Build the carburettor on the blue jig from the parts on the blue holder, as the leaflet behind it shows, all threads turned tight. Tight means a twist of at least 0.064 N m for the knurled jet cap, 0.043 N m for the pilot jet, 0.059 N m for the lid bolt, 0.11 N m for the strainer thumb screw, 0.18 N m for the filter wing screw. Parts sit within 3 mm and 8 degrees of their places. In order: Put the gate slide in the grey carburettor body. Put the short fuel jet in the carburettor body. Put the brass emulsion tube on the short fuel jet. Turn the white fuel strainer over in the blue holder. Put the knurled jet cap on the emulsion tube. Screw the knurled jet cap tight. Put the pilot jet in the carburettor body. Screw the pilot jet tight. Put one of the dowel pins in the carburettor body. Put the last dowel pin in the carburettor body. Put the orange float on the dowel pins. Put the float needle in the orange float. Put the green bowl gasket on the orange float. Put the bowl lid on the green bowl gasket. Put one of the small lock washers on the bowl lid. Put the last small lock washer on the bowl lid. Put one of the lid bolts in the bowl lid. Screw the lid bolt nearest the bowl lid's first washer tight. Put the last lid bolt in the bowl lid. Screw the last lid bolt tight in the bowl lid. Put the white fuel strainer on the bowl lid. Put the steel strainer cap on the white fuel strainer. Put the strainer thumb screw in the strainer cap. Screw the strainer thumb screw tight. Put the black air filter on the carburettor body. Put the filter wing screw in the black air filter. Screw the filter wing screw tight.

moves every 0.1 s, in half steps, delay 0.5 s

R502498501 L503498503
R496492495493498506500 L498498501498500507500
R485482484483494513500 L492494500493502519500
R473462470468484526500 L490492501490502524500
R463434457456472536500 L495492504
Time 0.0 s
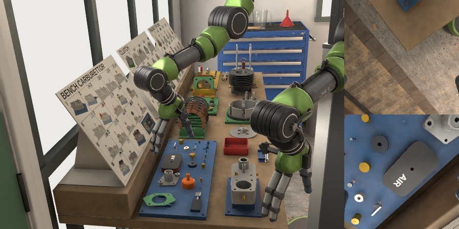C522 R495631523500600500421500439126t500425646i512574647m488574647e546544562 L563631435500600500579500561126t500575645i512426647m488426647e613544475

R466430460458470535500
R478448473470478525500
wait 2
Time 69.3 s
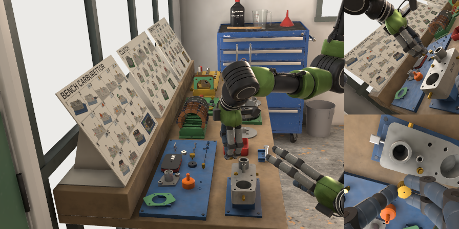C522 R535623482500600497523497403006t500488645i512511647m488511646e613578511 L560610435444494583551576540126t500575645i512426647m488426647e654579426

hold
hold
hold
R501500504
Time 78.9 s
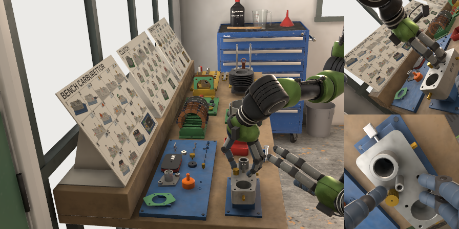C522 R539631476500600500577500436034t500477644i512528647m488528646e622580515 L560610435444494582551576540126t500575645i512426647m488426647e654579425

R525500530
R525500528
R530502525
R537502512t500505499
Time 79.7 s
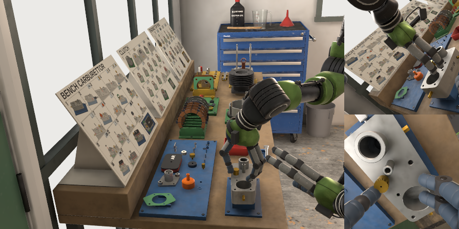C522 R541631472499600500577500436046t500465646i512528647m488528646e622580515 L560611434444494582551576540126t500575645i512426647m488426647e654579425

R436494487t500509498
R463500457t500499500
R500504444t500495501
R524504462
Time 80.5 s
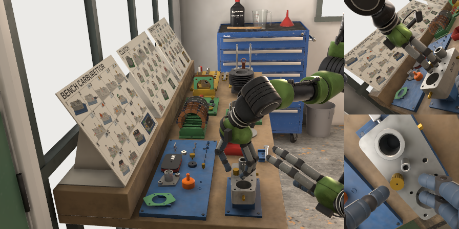C522 R537631473500600500577500436035t500476644i512528647m488528646e620579514 L560610435444494582551576540126t500575645i512426647m488426647e654579425

R530502525
R538502516
R536502508t500508499
R512498521t500512499
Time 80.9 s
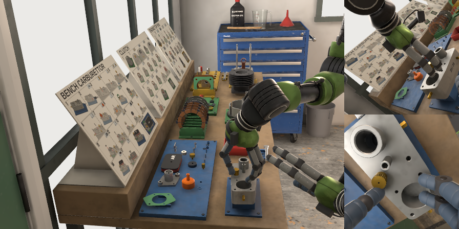C522 R540631470499600500577500436040t500471646i512528647m488528646e621579513 L560610435444494582551576540126t500575645i512426647m488426647e654579426

R481496535t500515498
R449494519t500515498
R436494487t500509498
R463500457t500499500
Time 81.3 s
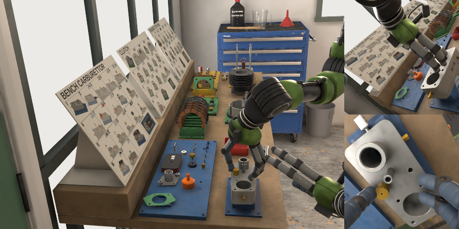C522 R543631473499600500577500436050t500461646i512528647m488528646e624580516 L560610435444494583551576540126t500575645i512426647m488426647e654579426

R500504442t500495501
R524504462t500494501
R528502490
R526500518
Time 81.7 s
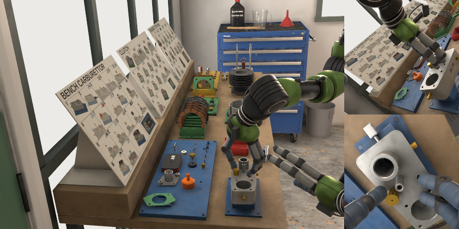C522 R541631477500600500577500436035t500475645i512528647m488528646e625580517 L561610435444494582551576540126t500575645i512426647m488426647e654579426

R525500530
R525500528
R530502525t500501500
R538502516t500503500
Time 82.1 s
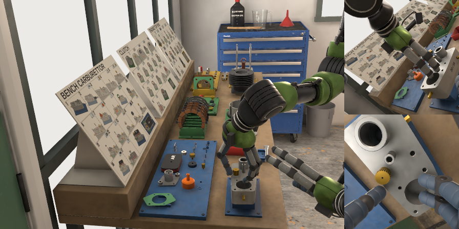C522 R539632469500600500577500436039t500472645i512528647m488528646e619579512 L560610435444494583551576540126t500575645i512426647m488426647e654579425

R543502511t500506499
R539502505t500511499
R527502499t500516498
Rt500519498
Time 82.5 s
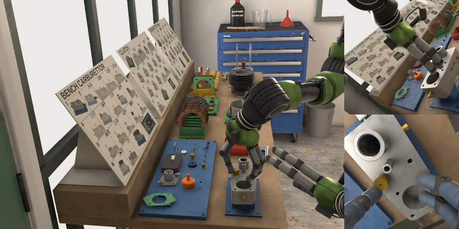C522 R541631471499600499577500437044t500467646i512528647m488528646e622580515 L560611434444494582551576540126t500575645i512426647m488426647e654579425

Rt500519497
Rt500514497
Rt500514497
R498498494
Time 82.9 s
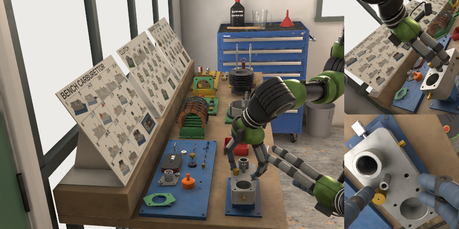C522 R545631474500600500577500436051t500460647i512528647m488528646e626580517 L560610436444494583551576540126t500575645i512426647m488426647e654579426

R483496513t500513497
R463492531t500513497
R442492517
R432490486t500504499
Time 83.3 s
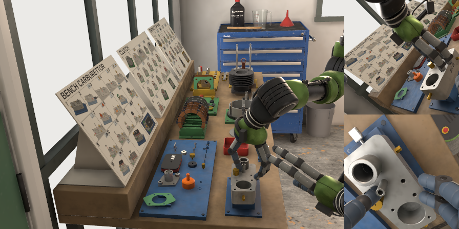C522 R547632474500600501576500435042t500469646i512528647m488528646e626580517 L560610435444494583551576540126t500575645i512426647m488426647e654579426

R458496454t500498500
R491502434t500496501
R521506457t500494502
R528502488t500492502
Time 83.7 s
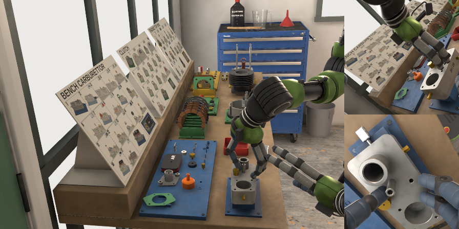C522 R544632477501600500576500435031t500480643i512528647m488528646e626580517 L560610435444494582551576540126t500575645i512426647m488426647e654579426

R528498517t500493502
R527498530t500495501
R525500528
R529502527t500498500
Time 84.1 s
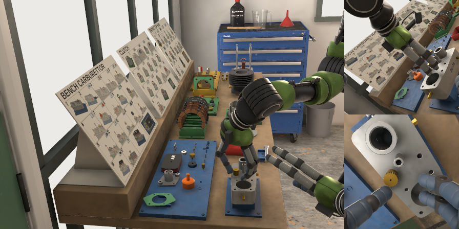C522 R538631471500600500577500436031t500479643i512528647m488528646e619579513 L560610435444494582551576540126t500575645i512426647m488426647e654579425

R536504523
R540502524
R523500543
R498498565
